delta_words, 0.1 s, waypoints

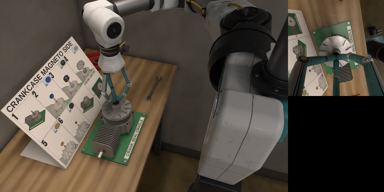R -101 646 628, 0 100 0, 47 0 -88, 1, tips 0 -6 198, 6 4 198, -6 4 198. Base. Camera 815, 0 71 70, 100 0 0

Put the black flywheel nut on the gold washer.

R down 2 away 1 cw 50 close 1t500508497i488493495m511493495 B500499500
